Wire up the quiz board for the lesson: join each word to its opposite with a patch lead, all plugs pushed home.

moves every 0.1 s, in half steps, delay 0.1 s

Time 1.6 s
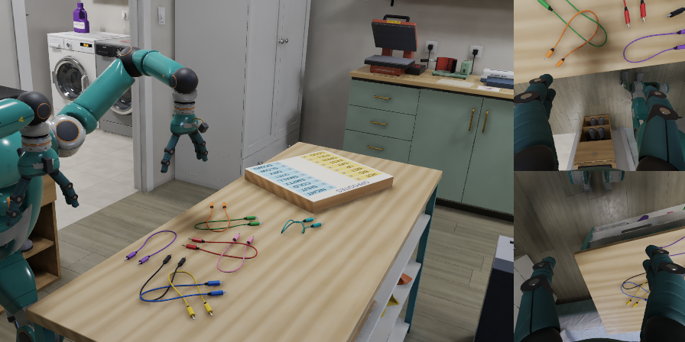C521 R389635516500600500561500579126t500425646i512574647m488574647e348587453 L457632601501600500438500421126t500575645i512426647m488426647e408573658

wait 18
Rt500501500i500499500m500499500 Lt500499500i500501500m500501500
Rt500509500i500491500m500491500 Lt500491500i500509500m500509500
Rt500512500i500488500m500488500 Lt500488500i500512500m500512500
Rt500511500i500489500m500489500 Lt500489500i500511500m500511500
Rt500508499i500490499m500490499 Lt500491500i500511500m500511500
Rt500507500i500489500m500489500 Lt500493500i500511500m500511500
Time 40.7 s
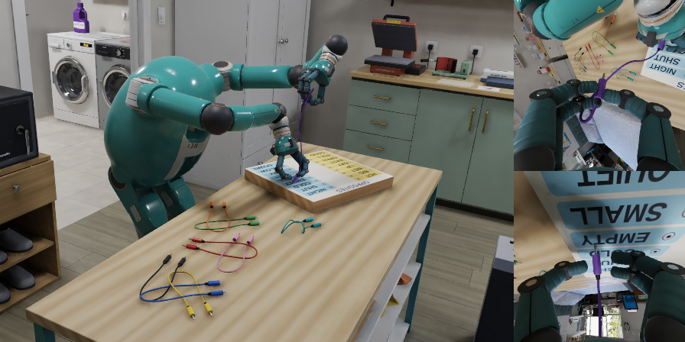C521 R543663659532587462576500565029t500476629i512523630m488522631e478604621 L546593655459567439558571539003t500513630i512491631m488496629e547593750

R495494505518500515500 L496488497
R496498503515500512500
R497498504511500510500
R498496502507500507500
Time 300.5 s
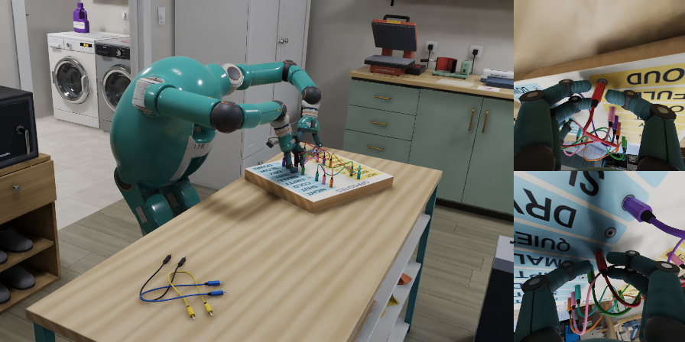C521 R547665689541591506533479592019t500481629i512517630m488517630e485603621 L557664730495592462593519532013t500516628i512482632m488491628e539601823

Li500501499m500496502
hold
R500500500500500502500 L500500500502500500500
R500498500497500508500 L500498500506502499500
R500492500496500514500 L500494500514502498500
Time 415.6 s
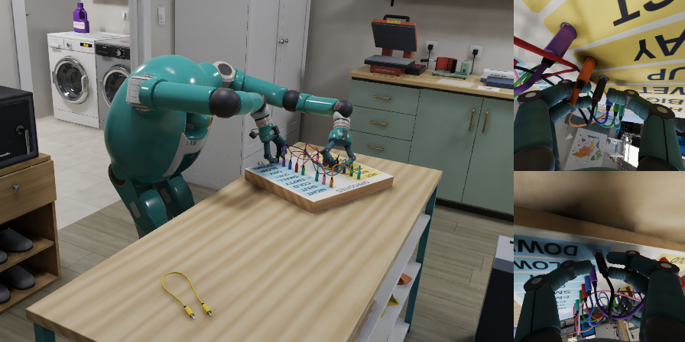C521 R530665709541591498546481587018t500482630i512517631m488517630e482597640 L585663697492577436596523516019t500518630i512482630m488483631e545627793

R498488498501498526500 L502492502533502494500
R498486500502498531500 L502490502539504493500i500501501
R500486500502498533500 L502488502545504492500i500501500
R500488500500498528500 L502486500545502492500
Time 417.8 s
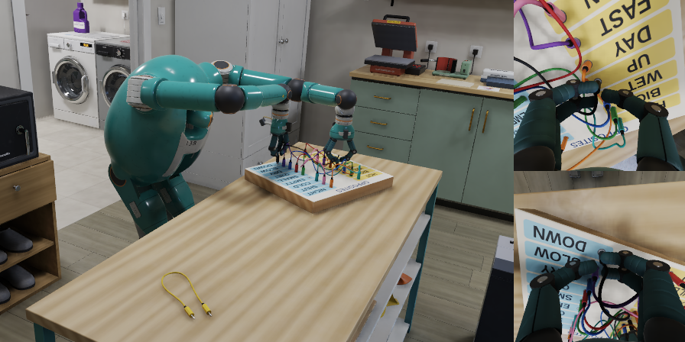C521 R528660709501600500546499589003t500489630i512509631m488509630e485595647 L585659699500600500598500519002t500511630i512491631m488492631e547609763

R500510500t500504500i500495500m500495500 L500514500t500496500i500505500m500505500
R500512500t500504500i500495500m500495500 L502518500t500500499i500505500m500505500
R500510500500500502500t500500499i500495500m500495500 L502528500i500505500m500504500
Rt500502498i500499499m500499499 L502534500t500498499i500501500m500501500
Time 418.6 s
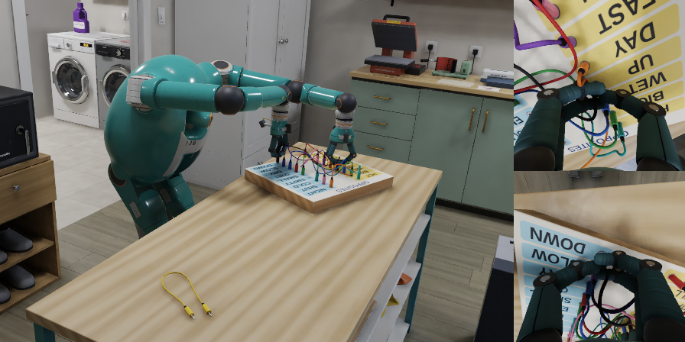C521 R528662709500600500546500589000t500493629i512502629m488502629e485596647 L586662699500600499598500519000t500507629i512499627m488500627e546611762

R503512496 L494532501t500495498i500501501m500501501
R502514498 L491532505
R502514498 Lt500497499i500499502m500499502
R500516498i500500501 L494530503
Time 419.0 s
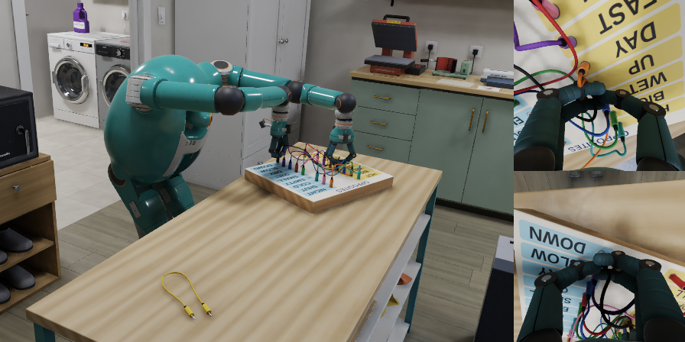C521 R528662709501600501546499589000t500494629i512500628m488502628e485597647 L586663699501600498598500519000t500507628i512500627m488500627e546611763

R503522496 L496522501
R503528496 L498514498
R503532496 L498506498
R500534498t500503499 L498500498502502500500
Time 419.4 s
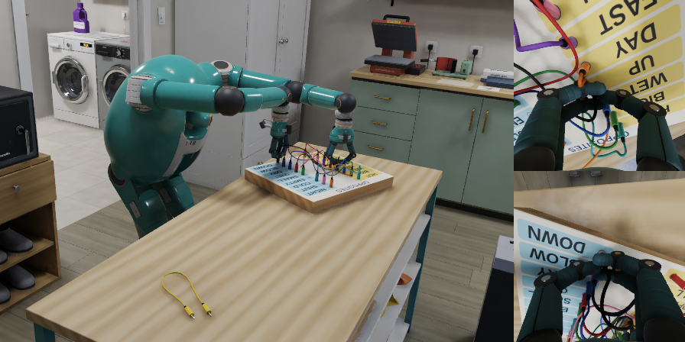C521 R529663708501600501546499589000t500494628i512500627m488501627e485597647 L585662699500600499598500519000t500507628i512500627m488500627e546611763

R502530500 L498496500
R500530502m500500502 L498496500
R500532502t500504499i500501502 L498498500
Rt500505499i500500502m500500502 Lt500496498
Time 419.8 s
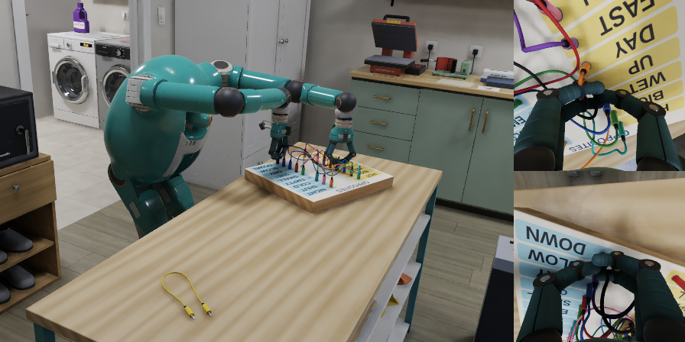C521 R528664708501600501546499589000t500493628i512499627m488500627e485598646 L585662699500600500598500519000t500508629i512498629m488499629e546611763

Rm500499502 Lt500495497i500501500m500501500
Rt500506498
R500528502 Li500501499
R500516502t500501500i500506503m500505503 L500498500t500500498i500496500m500496500
R500502502t500491502i500516504m500515504 L498494500t500509500i500486501m500486501
R500490502t500484503i500523504m500517503 L498490500t500515501i500480502m500480502
R499482504t500484503i500522503m500519503 L500486500t500515501i500481501m500482501
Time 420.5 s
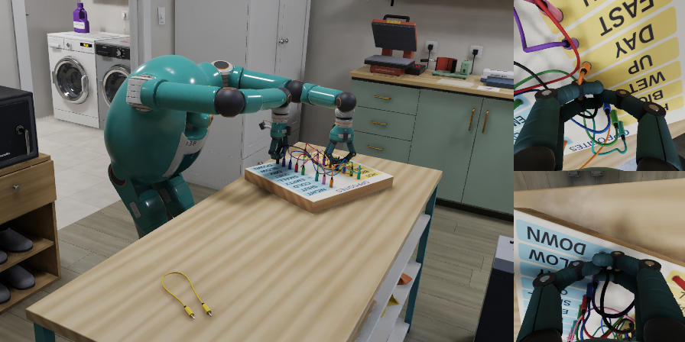C521 R528664708500600501546499589000t500492628i512501627m488502627e485598646 L585661699500600500598500518000t500509629i512495629m488496629e547610763

R500482502i500516501m500515501 L500488500i500485500m500488501
R500486500t500495500i500506500m500508501 L500492500i500490500
R500492500t500498499 Li500493500
R500498500i500499500
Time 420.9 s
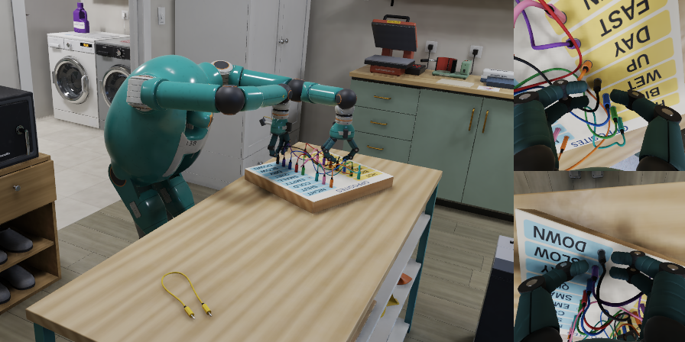C521 R528660709500600500546500589029t500477631i512523630m488522630e485596647 L585658699500600500598500518029t500523630i512475630m488478630e547609763

Rt500500499 Li500498500
Li500503500
Li500505500
hold
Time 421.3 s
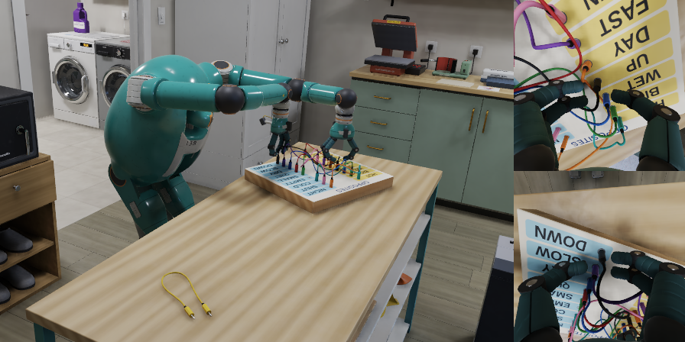C521 R528659709500600500546500589030t500476629i512523630m488523631e485596647 L585658699500600500598500518032t500524630i512473630m488478631e547609763

hold
Li500502500
R498498502500502500500m500499500 L499496504e501492506
R492490501500508500500t500503499i500498499m500498499 L497486510500498500500i500502501e502488518
R484478500500514500500t500501500i500500501m500499500 L489468521498492498500
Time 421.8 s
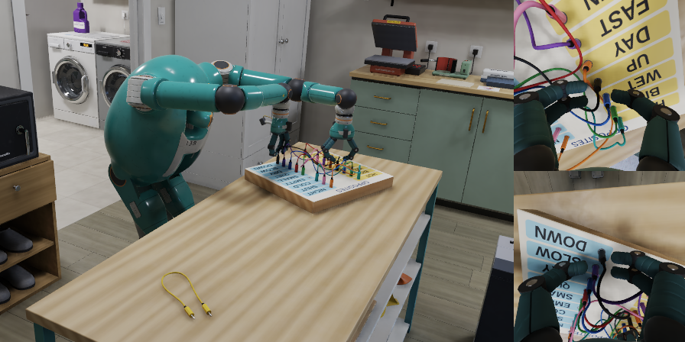C521 R528659709500600500546500589029t500476629i512523630m488522631e485596647 L585658700500600500598500518030t500524630i512477630m488478631e547608763

R474466495500522500500t500503499i500498499m500498499 L477446533499484496500i500502500
R466460479500532500500t500504499i500496499m500496499e482464471 L463428539497476496500
R463460457500544502500t500499500i500499500m500499500e472464456 L445422537493468493500i500500499
R466468437500554502500t500501500i500498500m500498500 L432426529493462491500e504466563
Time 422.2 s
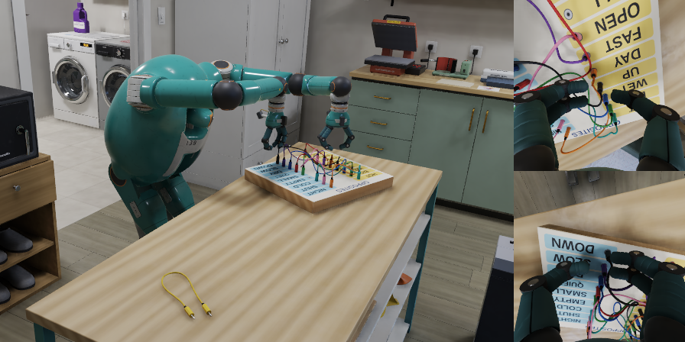C521 R524654708500600500557500582026t500478629i512522630m488521630e483590643 L582649705503600499596498527029t500524630i512478631m488478631e549604774

R469476425500562502500t500499501i500501501m500500501 L421434520491456491500i500499500e501458553
R472480420500568502500t500502500i500498500m500498500 L412444511489454492500e497458536
R475482416498574502500t500500501i500500501m500500501 L404452506489454494500e494454529
R477488416498578502500 L399462501489456494500e494456513
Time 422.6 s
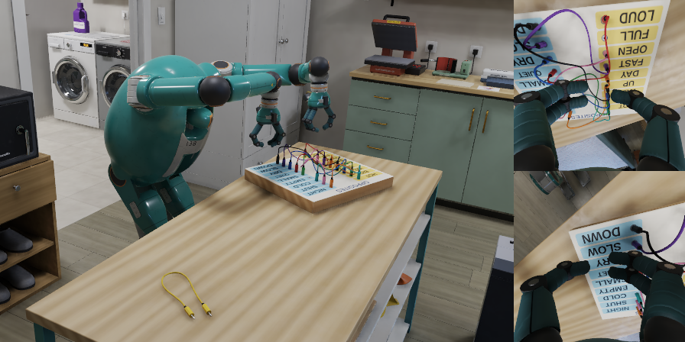C521 R517647694499600500586501551023t500479629i512520630m488519630e473586630 L566634711511599494584494554029t500524630i512478630m488478631e549596786

R478492420498578502500 L395474498489458494500e497472504
R480488423498578502500 L400474497486462496500e497478490
R480488425498578502500 L407476498488468496500e494462485
R480488425496578501500 L424480498492476497500e492454483
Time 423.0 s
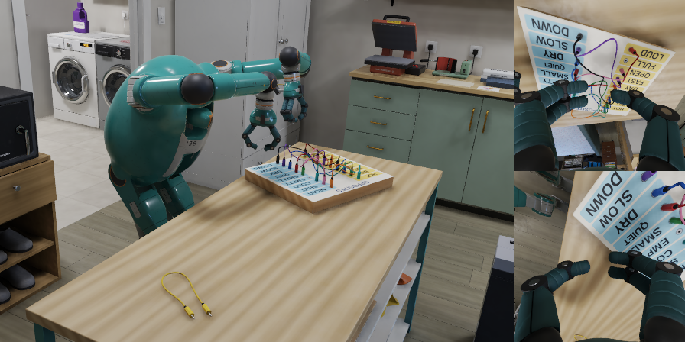C521 R511644674498600500599502488023t500479629i512520631m488519631e462583619 L542625711520597489559497580029t500524630i512478631m488478631e548589787

R480490425496580501500 L446488499496486499500
R479486429496580501500 L470494498498492502500
R479484429496580501500 L488500498
R479484429496580499500e448482479
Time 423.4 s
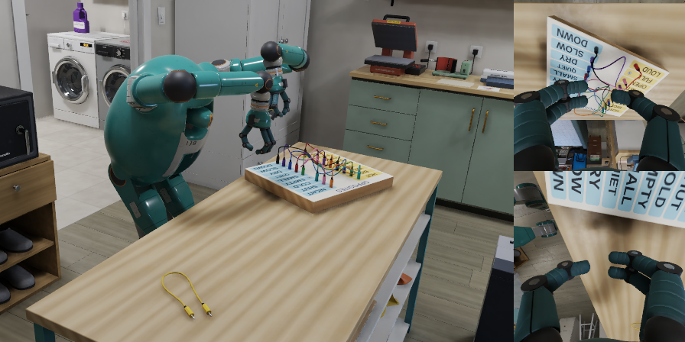C521 R507641657496600499575502434023t500479629i512520631m488519631e450580611 L529622710523596488549500587029t500524630i512478631m488478631e547582784

R479482429496578499500
R477482430496578501500
R475480430494578501500
R475478428494578499500
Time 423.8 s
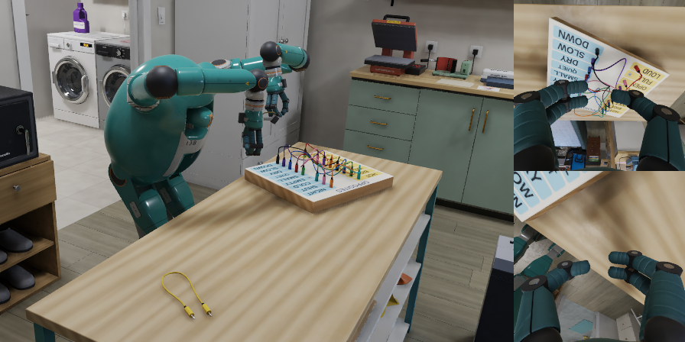C521 R502637642495600499525500403023t500479629i512520631m488519631e439577607 L529622710523597488548500587029t500524630i512478631m488478631e547583784

R475476428494578499500
R473474428494578501500e455488492
R473472428494576501500e458488495
R473470428494572499500e460492495
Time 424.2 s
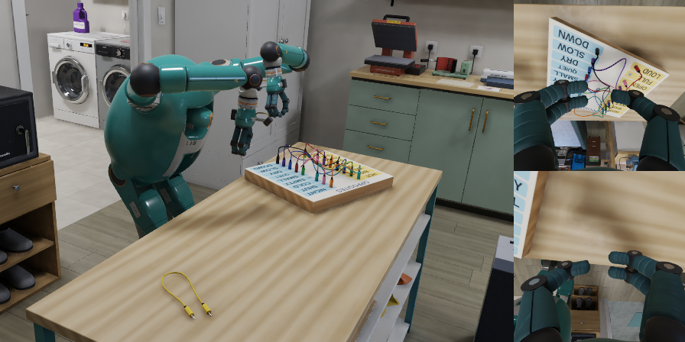C521 R497632626494600498466496406023t500479629i512520631m488519631e429575604 L529623710523597488548500587029t500524630i512478631m488478631e547583784

R473470428494568499500e464490497
R473470430496560499500
R474472434496552501500
R480476441496544501500
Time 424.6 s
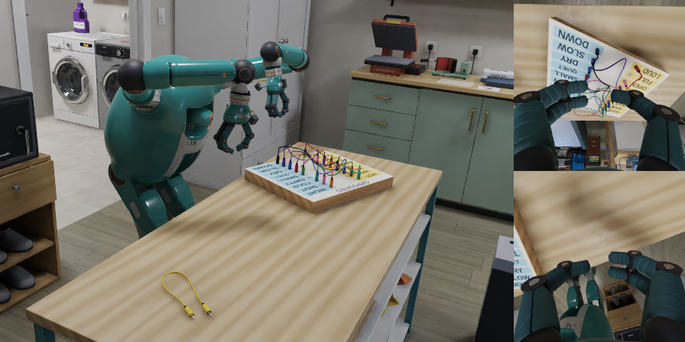C521 R492626612493600498428493431023t500479629i512520631m488519631e421573604 L529623710523597488548500587029t500524630i512478631m488478631e547583784

R483482445496538499500
R488490452496528499500
R493496461496520501500
R495502473498514502500
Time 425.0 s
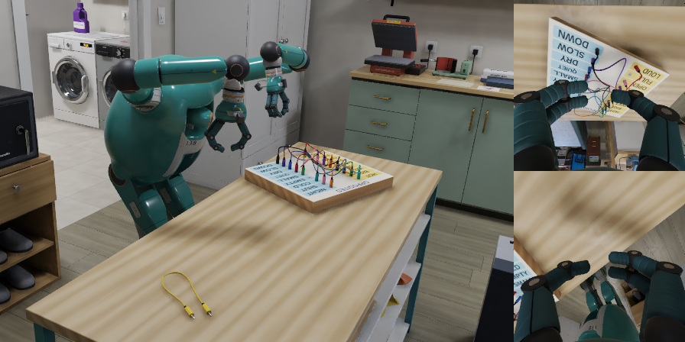C521 R488622599492600498410492457023t500479629i512520631m488519631e417573603 L529622710523597488548500587029t500524630i512478631m488478631e547583784

R498508486498508500500
R499508492498504500500
R500504498500502500500
hold
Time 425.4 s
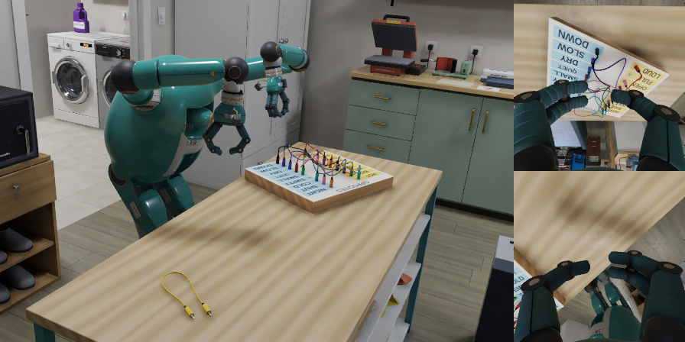C521 R487622594492600497406491466023t500479629i512520631m488519631e417574603 L529622710523597488548500587029t500524630i512478631m488478631e547583784

hold
hold
hold
B500497500
B501494501
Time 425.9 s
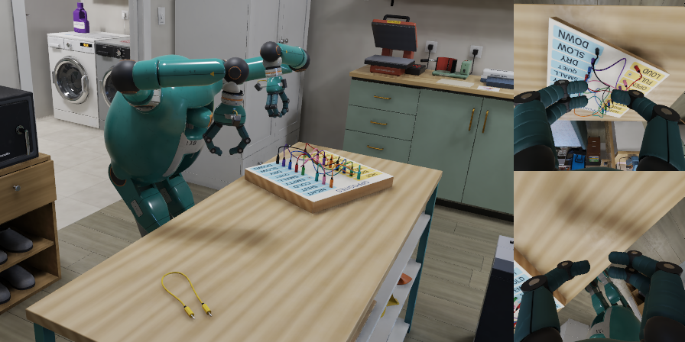C521 R487622594492600497406491467023t500479629i512520631m488519631e417574603 L529622710523597488548500587029t500524630i512478631m488478631e547583784

L498500498 B501491502
B501488502
B501485502
B502482503
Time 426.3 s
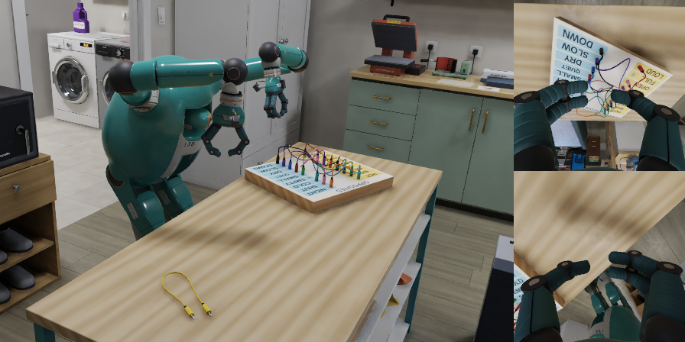C521 R486622590492600497406491466023t500479629i512520631m488519631e417574600 L527623707523597488548500588029t500524630i512478631m488478631e545583781

B502479503
B502476504
B502474504
B503471505
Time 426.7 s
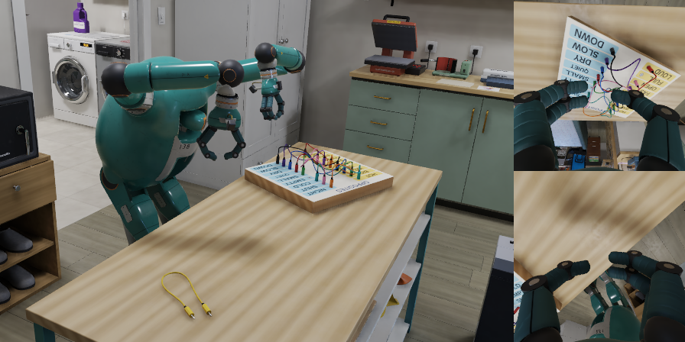C521 R484622582492600497407491465023t500479629i512520631m488519631e414574591 L524623699523597488547500588029t500524630i512478631m488478631e541583774

B503469505
B503468505
B503466505
B504465505
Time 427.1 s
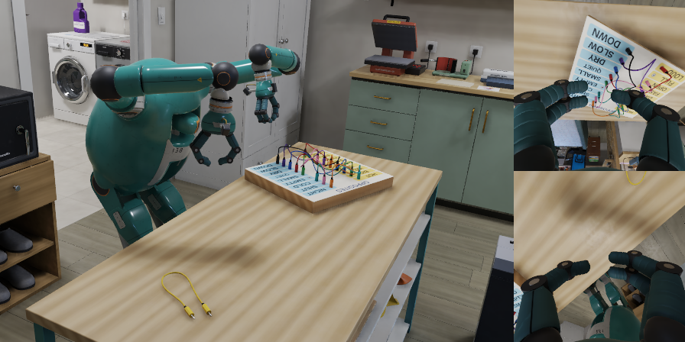C521 R480623571492600497407491464023t500479629i512520631m488519631e411574579 L519623688523597488546500589029t500524630i512478631m488478631e535583763

B504463506
B504462506
B503461506
R500500500 B503461506
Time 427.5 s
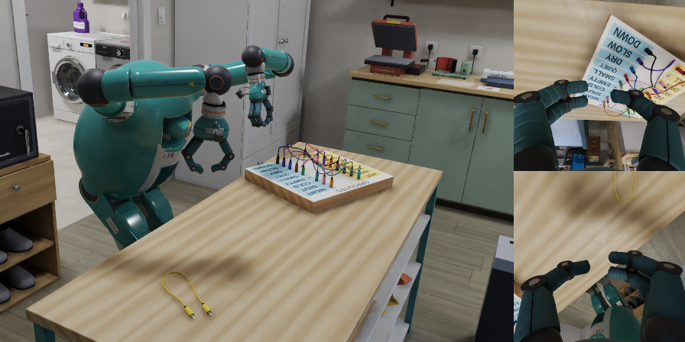C521 R477623557492600497408491462023t500479629i512520631m488519631e408574564 L513623675523597489544500590029t500524630i512478631m488478631e529583750

B504461506
B504461506
B504461506
B504461506
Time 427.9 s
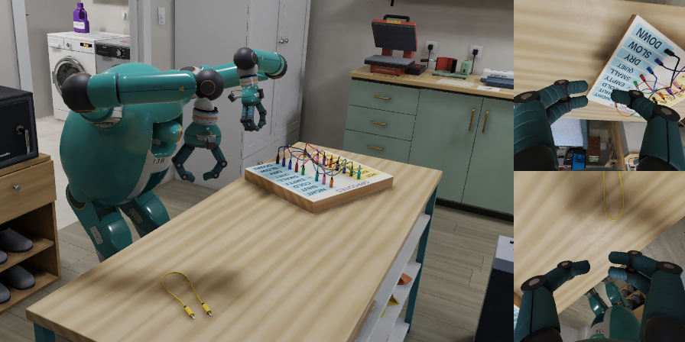C521 R474623542492600497409491460023t500479629i512520631m488519631e404574548 L508623661523597489543500590029t500524630i512478631m488478631e522583737

B504463506
B503464506
B503465506
B503467505
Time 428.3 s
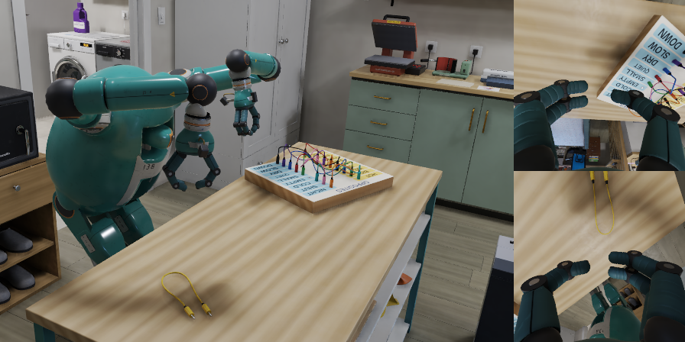C521 R471623528492600496409491459023t500479629i512520631m488519631e401574533 L503623647524597490541500591029t500524630i512478631m488478631e515583723

B503468505
B503470504
B503473504
B503475504
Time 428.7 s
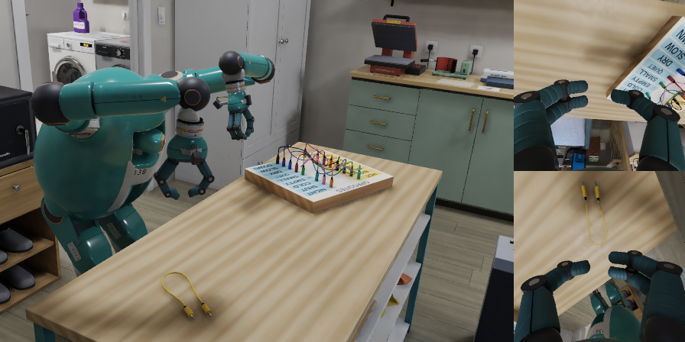C521 R468623517492600496410491458023t500479629i512520631m488519631e399574520 L499623637524597490540500592029t500524630i512478631m488478631e510583712

B502478504
R500500500 B502481503
B501483502
B501486502
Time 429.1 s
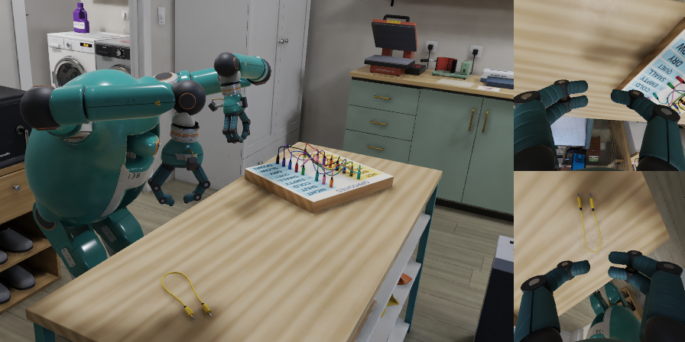C521 R467623509492600496410491457023t500479629i512520631m488519631e397574510 L496623629524597490539500592029t500524630i512478631m488478631e506583704

B501489502
B501492501
B500495501
hold
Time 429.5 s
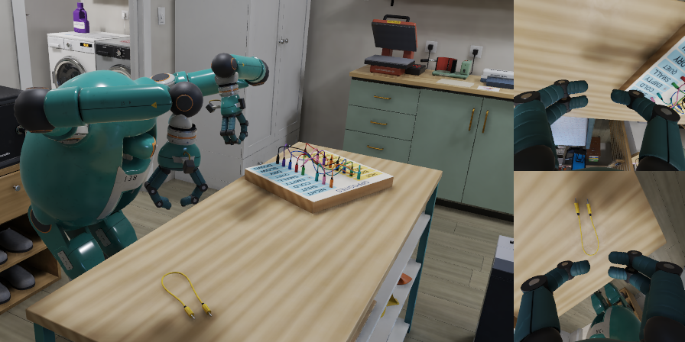C521 R466623504492600496411491456023t500479629i512520631m488519631e396574505 L495623624524597490538500592029t500524630i512478631m488478631e504583699

hold
hold
hold
hold
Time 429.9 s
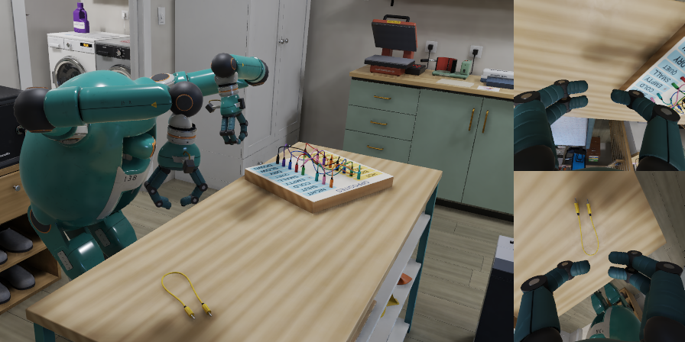C521 R466622504492600496411491456023t500479630i512520631m488519631e396574505 L495623625524597490538500592029t500524630i512478631m488478631e504583699

hold
hold
R509510495
R520524486
R529546480500498500500
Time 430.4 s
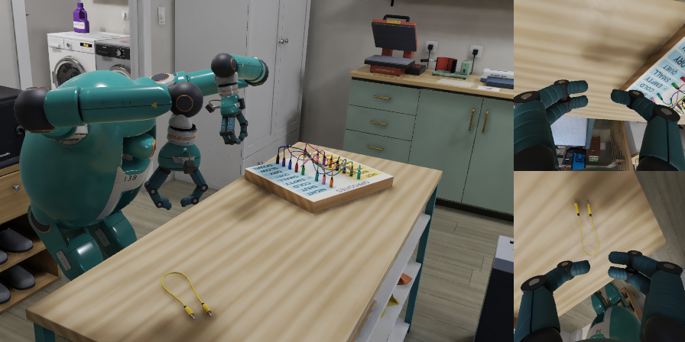C521 R467623504492600496411491456023t500479629i512520631m488519631e397574505 L494622624524597490538500592029t500524630i512478631m488478631e504583699

R535566478500496500500
R535578476500496500500
R535582476498496500500
R533582476498496498500
